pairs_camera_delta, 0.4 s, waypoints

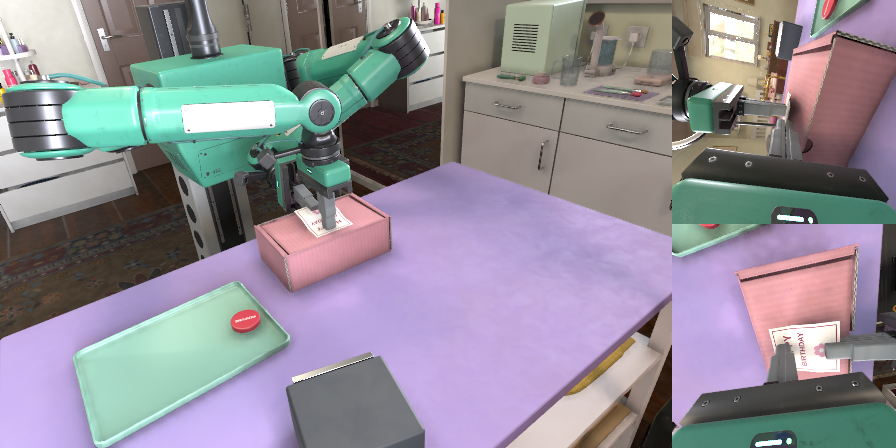R -13 -4 792, 10 86 49, -50 -39 77, 0. L -44 -33 843, 51 53 -67, 0 78 62, 0. Base. Camera 1276, -8 -87 -49

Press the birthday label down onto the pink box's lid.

R: position x=+0 y=+3 z=+2 rotation rx=+0.0 ry=+0.0 rz=-0.1 grip=+1 | L: position x=-2 y=-3 z=-1 grip=+15 | base forward=+0 left=+0 turn_left=+0.0
